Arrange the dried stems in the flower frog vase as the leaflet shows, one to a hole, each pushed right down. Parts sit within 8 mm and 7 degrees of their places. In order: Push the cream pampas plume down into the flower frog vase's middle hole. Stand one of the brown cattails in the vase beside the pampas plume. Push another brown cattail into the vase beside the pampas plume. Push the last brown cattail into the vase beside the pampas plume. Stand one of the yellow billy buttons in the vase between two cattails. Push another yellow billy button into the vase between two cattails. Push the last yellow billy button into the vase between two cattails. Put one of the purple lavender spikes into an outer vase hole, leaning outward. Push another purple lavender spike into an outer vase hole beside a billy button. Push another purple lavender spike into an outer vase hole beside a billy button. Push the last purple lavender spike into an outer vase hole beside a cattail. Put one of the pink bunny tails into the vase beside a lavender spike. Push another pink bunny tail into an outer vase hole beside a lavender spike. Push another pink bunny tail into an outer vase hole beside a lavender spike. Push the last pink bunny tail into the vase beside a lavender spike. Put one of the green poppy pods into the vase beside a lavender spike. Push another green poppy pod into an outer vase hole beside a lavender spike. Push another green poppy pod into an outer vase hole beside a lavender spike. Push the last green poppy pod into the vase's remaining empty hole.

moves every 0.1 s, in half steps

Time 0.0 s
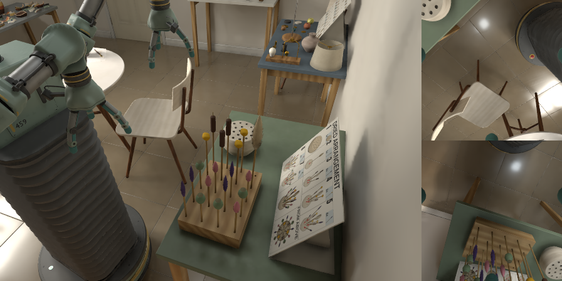C541 R421621398500600500550500587142t500418647i571541647m429541647e387577339 L461604477500600500450500413142t500582647i571459647m429459647e416545532

R496498498 L496496498
R496494498 L496492498
R496482498e502486501 L496482498e504484495
R496464500e502468501 L496464500e505468498
R497446501e502450501 L496446500e503450497
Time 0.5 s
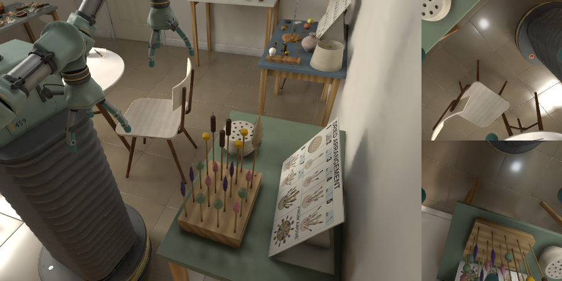C541 R421618398499600500550500587142t500418647i571541647m429541647e387575339 L461602477500600500450500413142t500582647i571459647m429459647e416543532

R497432501e499436502 L496432500e502440494
R496430500e499436502 L496430498e501438492
R496434498e499440502 L496434498e503440493
R496442498e502446501 L496440498e504444495
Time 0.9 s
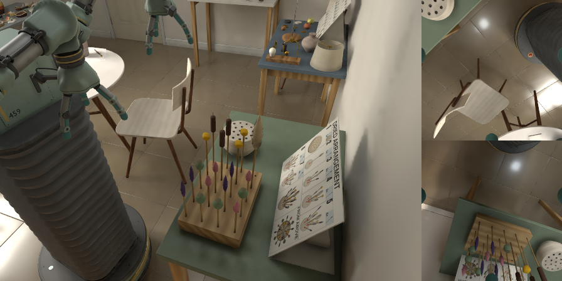C541 R421608399500600500549500587142t500418647i571541647m429541647e387565339 L461591477500600500450500413142t500582647i571459647m429459647e416533532

R498442499e502446501 L498442499e504444495
R498446499e502448501 L498444499e506446496
R496444498e502448501 L498444499e506446496
R496446500e501448498 L496446500e506446496
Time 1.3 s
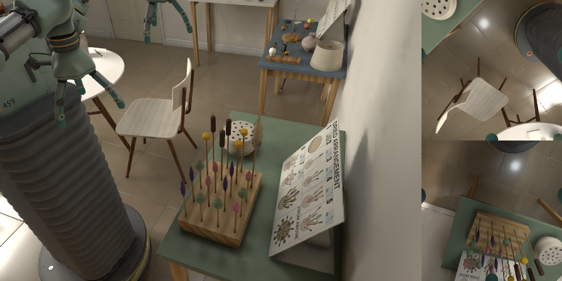C541 R421599398499600500550500587142t500418647i571541647m429541647e387556339 L461582477500600500450500413142t500582647i571459647m429459647e416524532

R496450500e503452499 L496450500e507448499
R496462498e503462497 L496462500e509456499
R496478498 L496476498e509474499
L496490498
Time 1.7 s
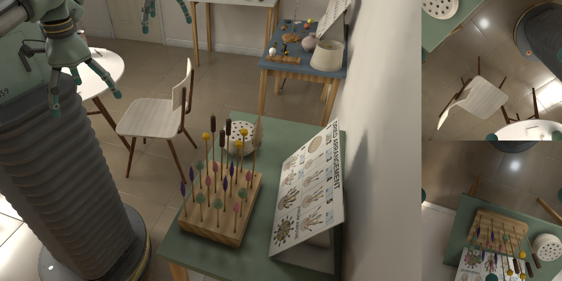C541 R421592398500600500550500587142t500418647i571541647m429541647e387549339 L461576478500600500451500413142t500582647i571459647m429459647e416517532

hold
hold
hold
hold
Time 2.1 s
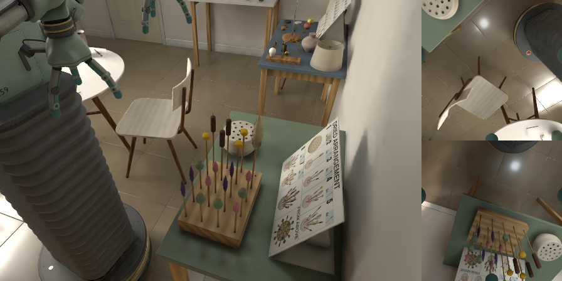C541 R421592398499600500550500587142t500418647i571541647m429541647e387549339 L461576477500600500450500413142t500582647i571459647m429459647e416517532

B501501500
B507504501
B516509503
B527515505
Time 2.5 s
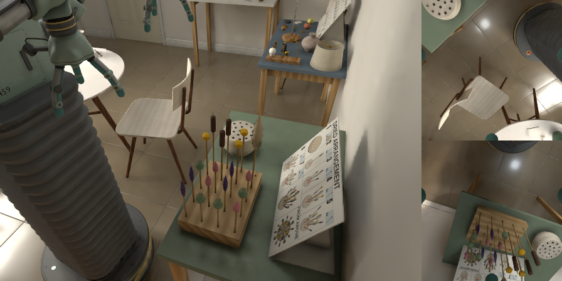C541 R424592399500600500549500587142t500418647i571541647m429541647e391549339 L464575478500600500451500413142t500582647i571459647m429459647e420517532

B535520506
B542524507
B546526508
B548527508
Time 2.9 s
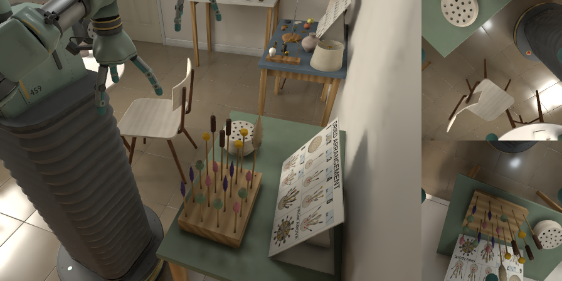C541 R449593401499600500547500588142t500418647i571541647m429541647e413549340 L487576481499600500453500412142t500582647i571459647m429459647e438517534

B546527508
B542525507
B537521506
B529516505
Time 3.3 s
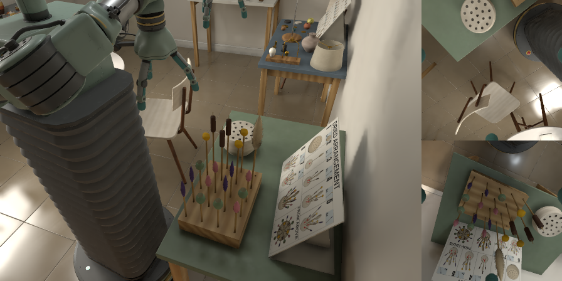C541 R470592404499600500545500589142t500418647i571541647m429541647e436549342 L506576485500600500455499411142t500582647i571459647m429459647e456517537

B520511504
B510506502
hold
hold
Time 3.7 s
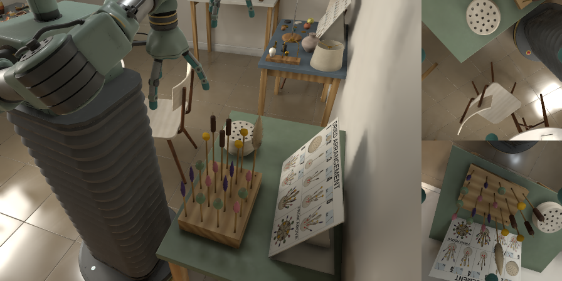C541 R474592404499600500545500589142t500418647i571541647m429541647e443549342 L510576485500600500455500411142t500582647i571459647m429459647e462516538

hold
hold
hold
hold
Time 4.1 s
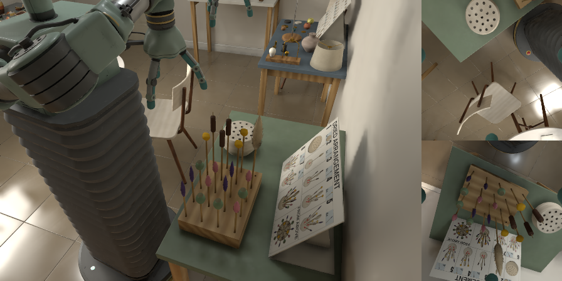C541 R474592404499600500545500589142t500418647i571541647m429541647e443549343 L510576485500600500455500411142t500582647i571459647m429459647e462517537

hold
hold
hold
hold
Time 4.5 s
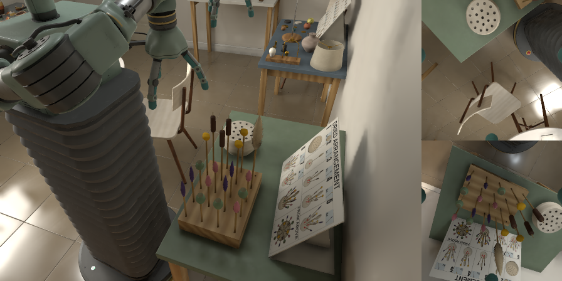C541 R474592404499600500545500589142t500418647i571541647m429541647e443549343 L510576485500600500455500411142t500582647i571459647m429459647e462516538

hold
hold
hold
hold
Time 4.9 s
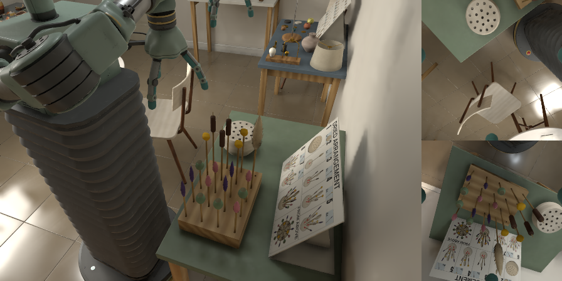C541 R474592404499600500545500589142t500418647i571541647m429541647e443549343 L510576485500600500455500411142t500582647i571459647m429459647e462517538

L495496502500498500500
L495496507499496497500
L496496516497490497500
L501498524495486496500
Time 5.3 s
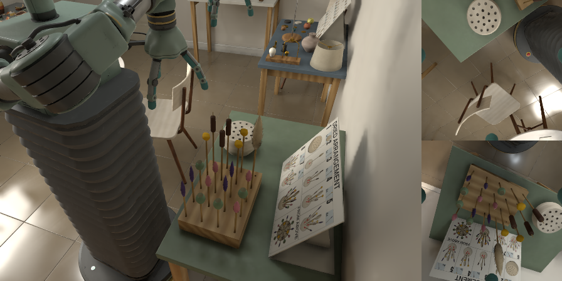C541 R474592404499600500545500589142t500418647i571541647m429541647e443549343 L510576487501600499458499409142t500582647i571459647m429459647e461517539

L503500534493480495500
L503502543491476496500
L503504549489472495500
L503508554489468495500
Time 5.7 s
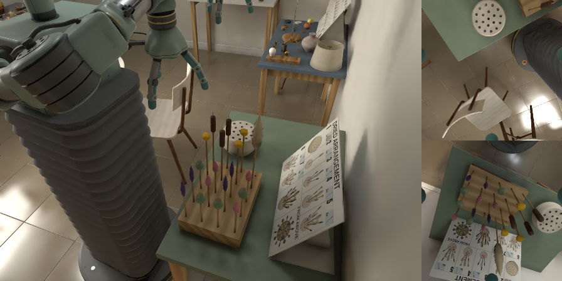C541 R474592404499600500545500589142t500418647i571541647m429541647e443549343 L511577493503600494470495405142t500582647i571459647m429459647e459521545

L502512555487464495500
L502520557484464496500e485562561
L500526556481464498500e486574564
L501536555480466500500e489582561
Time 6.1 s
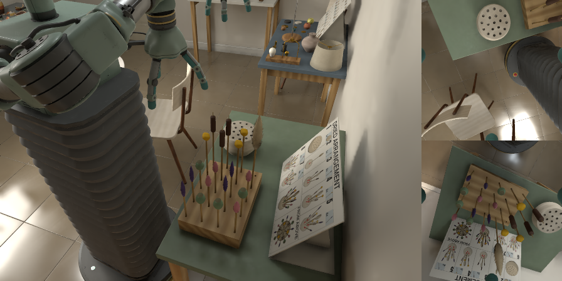C541 R474592404500600500545500589142t500418647i571541647m429541647e443549343 L512580503508599486490486401142t500582647i571459647m429459647e455530555

L499544548481468503500e492584555
L498550540481472505500
L496556529480478507500
L497562518479486508500e506596537
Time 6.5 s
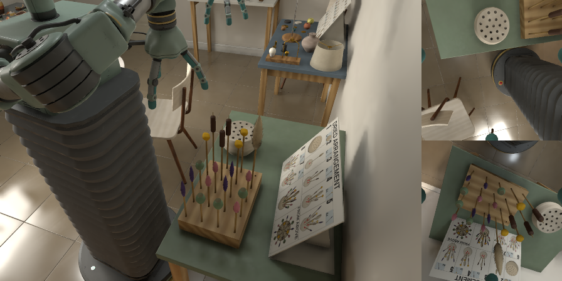C541 R474592404499600500545500589142t500418647i571541647m429541647e443549343 L512589509508597475506475403142t500582647i571459647m429459647e453545564

L494568504478494510500e516600529
L494570489480502511500e524602521
L493570475482508512500e532598511
L495570461483512510500e540596502
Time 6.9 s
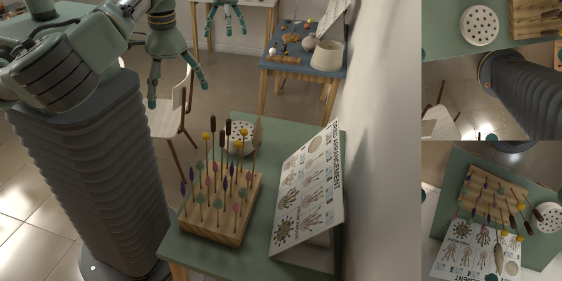C541 R474592404499600500545500589142t500418647i571541647m429541647e443549343 L512600507502593464507464407142t500582647i571459647m429459647e455560569

L495566446485518509500e551592492
L496560433486522507500e562584481
L496552422489526506500
L496544413491528505500e573570462
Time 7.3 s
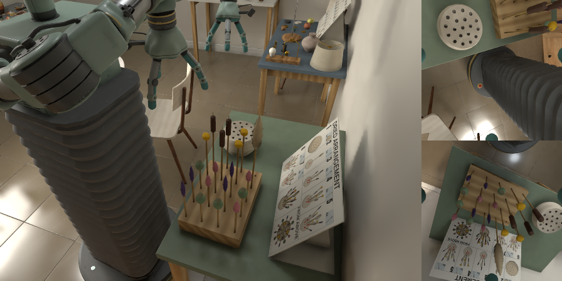C541 R474592404499600500545500589142t500418647i571541647m429541647e443549343 L512610497493590457498457410142t500582647i571459647m429459647e463574567

Re503498503 L494536408494532504500e579556453
L492526405497534501500e582542446
L491518403501536498500e582526439
Re502500505 L491510403504536495500e583510433
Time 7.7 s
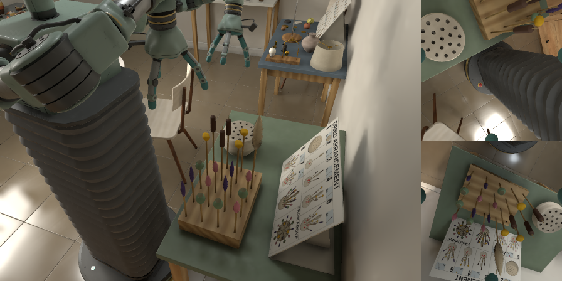C541 R474592404499600500545500589142t500418647i571541647m429541647e443549343 L511615482484589458481456412142t500582647i571459647m429459647e475582559

L491504409509534493500e579496432
Re501504503 L490498415511534489500e574484429
Re501502503 L489492424514532488500e567472429
Re501500503 L490488431514532487500e560462430
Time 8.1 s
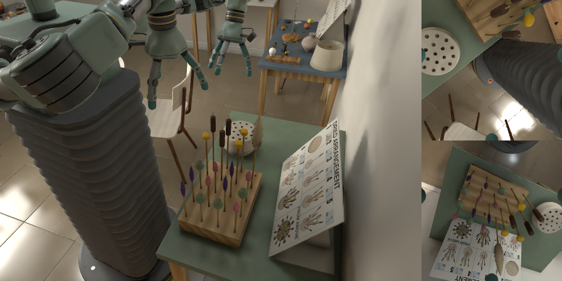C541 R474592404499600500545500589142t500418647i571541647m429541647e443549343 L510615468481593467463463415142t500582647i571459647m429459647e487580548

L491484440517530486500e553452431
L493482449520526484500e545446436
L494480458520524484500e537442438
L495480465520520483500e531442443
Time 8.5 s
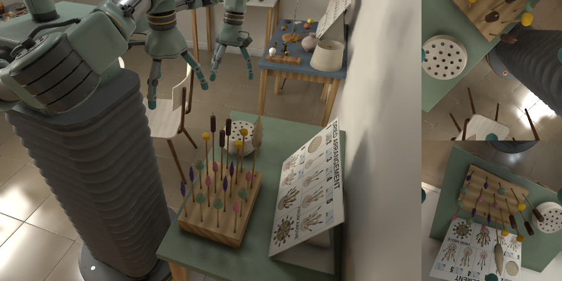C541 R474592404499600500545500589142t500418647i571541647m429541647e443549343 L510613461485597480448475418142t500582647i571459647m429459647e495572538

L497478471519518482500e525444447
L499478478518516484500e520448454
L499480482517514486500e514448456
L499480487516512487500e511450459
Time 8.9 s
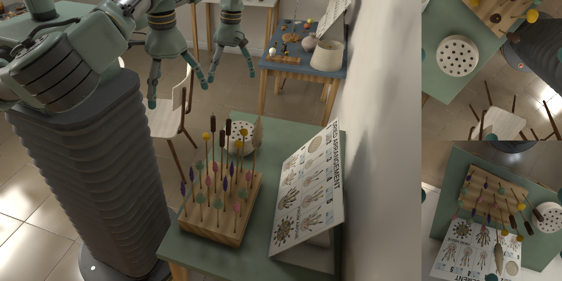C541 R474592404499600500545500589142t500418647i571541647m429541647e443548343 L510610457493599491439488422142t500582647i571459647m429459647e498563531

L500482489514510487500e508458466
L501482494512508488500e504460471
L500486496510506491500
L499488497508504492500
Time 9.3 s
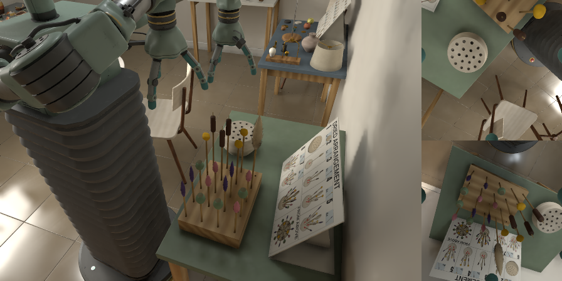C541 R474592404499600500545500589142t500418647i571541647m429541647e443548343 L511608457498600498435497424142t500582647i571459647m429459647e498556527

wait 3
L496496498
hold
hold
L494492498
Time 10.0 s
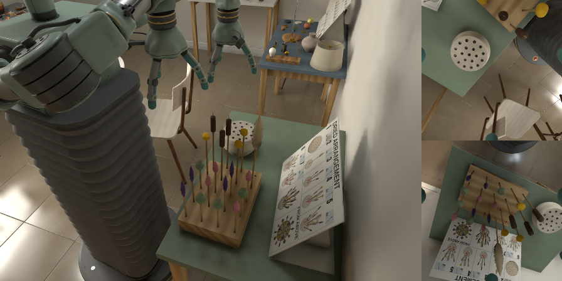C541 R474592404499600500545500589142t500418647i571541647m429541647e443548343 L511608456500600499434499424142t500582647i571459647m429459647e499555526

L493492497
hold
hold
hold
R487498470 L510502467t500497500i498501500m502501500
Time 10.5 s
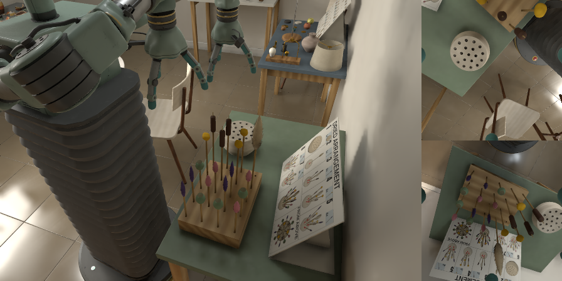C541 R474592404499600500545500589142t500418647i571541647m429541647e443548343 L511607456500600499434499424142t500582647i571459647m429459647e498554526

R478498440 L523506436499498497500t500489500i490506500m510506500
R466498405 L538510401496498494500t500488500i490506500m510506500
R461498383 L547512381494498493500t500490500i490506500m510506500
R456498373 L551514370492498494500t500493500i491505500m509505500
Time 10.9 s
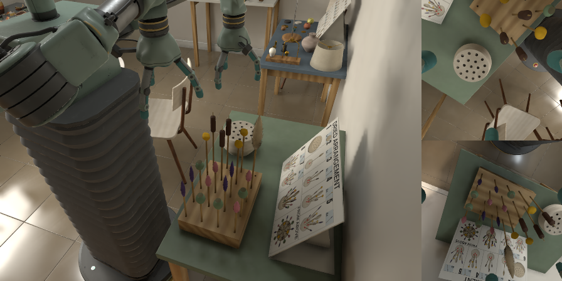C541 R470592392500600500545500589142t500418647i571541647m429541647e436549333 L516609444502600498435499424123t500570647i560465647m440465647e503554514

R455498370 L553518370491498496500t500494500i490506500m510506500
R455498372 L553520375488498497500t500495500i490505500m510505500
R456496375 L550522382t500494500i491505500m510505500
R456498375 L543522399492500499500t500493500i490506500m510506500
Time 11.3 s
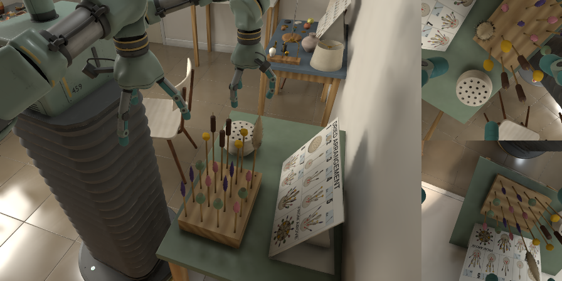C541 R464592371500600501545500589142t500418647i571541647m429541647e420550319 L525612423503600493436496423102t500563647i549471647m451471647e508556496

R456498373 L532522420t500492500i490506500m510506500
R455498372 L519514450496500498500t500492500i490506500m510506500
R456498373 Lt500492500i490506500m510506500
R458496380 Lt500492500i490506500m510506500
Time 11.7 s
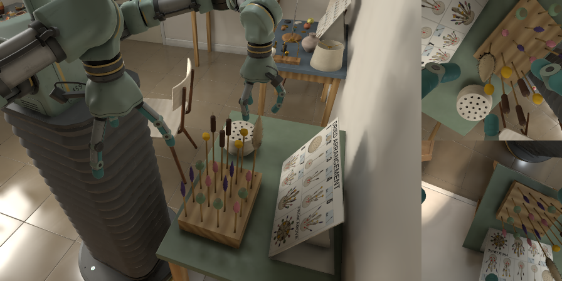C541 R457592350500600501545500589142t500418647i571541647m429541647e403551309 L530615412503600491436495423077t500553647i538478647m462478647e509559486

R460496390 Lt500492500i495503500m505503500
R467496410 Lt500489500i495503500m504503500
R475498431 Lt500488500
R485498459 Lt500497499i494503498m506504498
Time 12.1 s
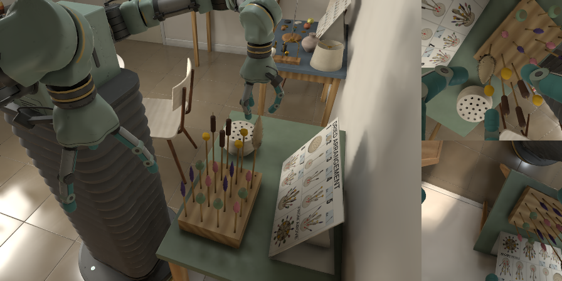C541 R452592334500600501545499589142t500418647i571541647m429541647e390551305 L530615412503600491436495423059t500541647i531482647m468482647e509559486

Lt500488497i482510494m518510494
Lt500496499i496502499m504502499
Lt500486497i489507496m511506496
Lt500502501i510495503m490494503
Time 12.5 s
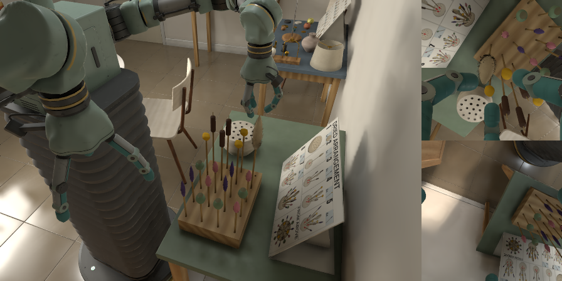C541 R451592331500600500545500589142t500418647i571541647m429541647e388552304 L530615412503600491436495423038t500532645i521488644m478488644e509559486

hold
Lt500506502i510494503m490494503
hold
R498496504 L499498506
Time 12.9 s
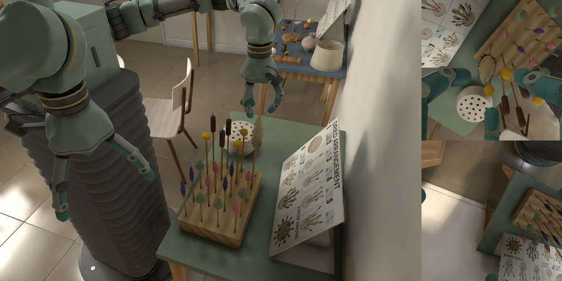C541 R451592331500600500545500589142t500418647i571541647m429541647e388552304 L530615412503600491436495423053t500535646i529483647m470483647e509559486

R498494506
hold
hold
L498498504
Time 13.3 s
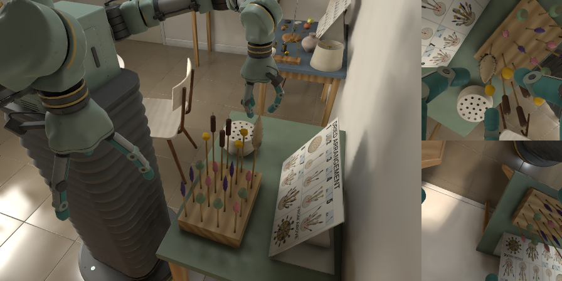C541 R451592331500600500545500589142t500418647i571541647m429541647e388551304 L530615412503600491436495423053t500535646i530483647m470483647e509559486

hold
hold
L499526502
L499558502
L497588501498500499500
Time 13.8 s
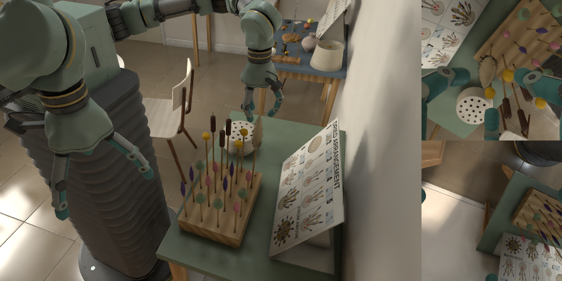C541 R451592331500600500545500589142t500418647i571541647m429541647e388551305 L530621412503600491436495423053t500535646i530483647m470483647e509561486

L497602501t500496500i496502500m504502500
L497594501497500501500t500495500
L497576501t500495500i496502500m504502500
L497546501t500495500i496502500m504503500
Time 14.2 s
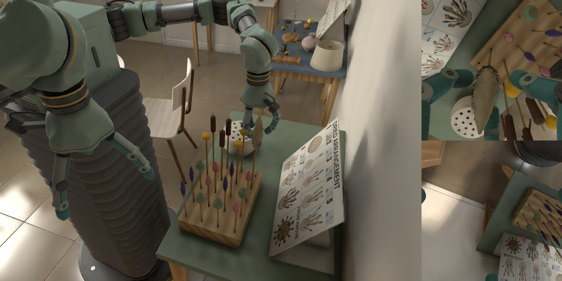C541 R451592331499600500545500589142t500418647i571541647m429541647e388551305 L530635412503599490436494423044t500530646i526485647m474485647e511570487

Lt500495500i496502500m504503500
Lt500498499i497502499m503502499
Lt500494498i492505497m508504497
Lt500496500i496502500m504502500
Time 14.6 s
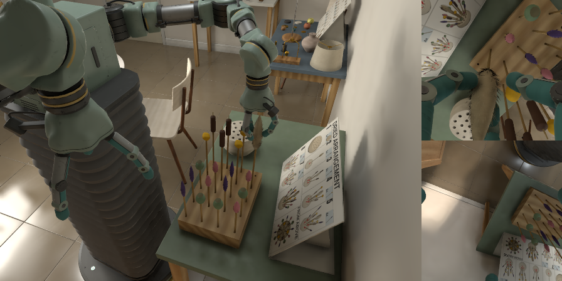C541 R451592331500600500545500589142t500418647i571541647m429541647e388551305 L530637412503599490436494423032t500525645i520488645m479488645e511572487

L498498504t500497501
Lt500498502i499501502m501501502
Lt500496501i502499501m498498501
Lt500495500
